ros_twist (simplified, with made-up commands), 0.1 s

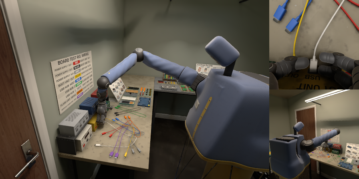R 821 -200 27, 2 -6 -100, 9 99 -6, 19, tips 0 -22 159, 15 20 160, -15 20 159. Base. Camera 532 771 739, 4 -92 -38, -100 -6 5

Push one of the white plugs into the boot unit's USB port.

twist: {linear: {x: -0.004, y: -0.002, z: 0.007}, angular: {x: 0.00, y: 0.00, z: 0.00}}
gripper: {position: 0.023}
thumb: {thumb_x: 0.000, thumb_y: 0.000, thumb_z: 0.000}
index: {index_x: 0.000, index_y: 0.000, index_z: 0.000}
middle: {middle_x: 0.000, middle_y: 0.000, middle_z: 0.000}
cmd_vel: {linear: {x: 0.000, y: 0.000}, angular: {z: 0.00}}
